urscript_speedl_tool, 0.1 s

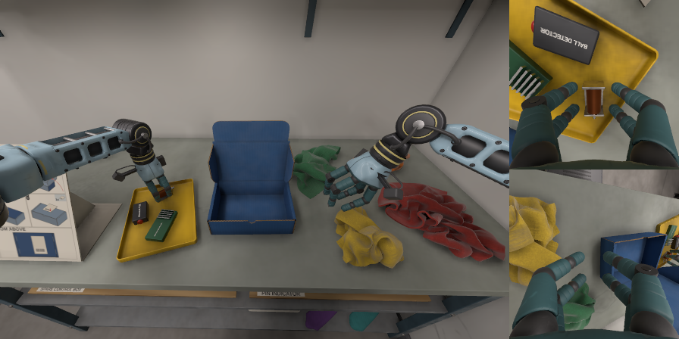R 203 363 312, -43 90 -1, -90 -43 -1, 24, tips 18 -20 131, 19 20 131, -19 20 131, -19 -20 131. L -319 475 443, 0 100 0, -65 0 76, 45, tips 18 31 131, 19 -30 131, -19 -30 131, -19 31 131. Base. Camera 1329, 0 65 76, 100 0 0

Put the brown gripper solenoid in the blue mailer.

speedl(in_tool([0.000, 0.000, 0.000, 0.00, 0.00, 0.00]), a=5) # right
rq_move(199) # right
set_thumb([0.000, 0.000, 0.000]) # right
set_index([0.000, 0.000, 0.000]) # right
set_middle([0.000, 0.000, 0.000]) # right
set_ring([0.000, 0.000, 0.000]) # right
speedl(in_tool([0.000, 0.000, 0.000, 0.00, 0.00, 0.00]), a=5) # left
rq_move(151) # left
set_thumb([0.000, 0.000, 0.000]) # left
set_index([0.000, 0.000, 0.000]) # left
set_middle([0.000, 0.000, 0.000]) # left
set_ring([0.000, 0.000, 0.000]) # left
set_base([0.000, 0.000, 0.00])
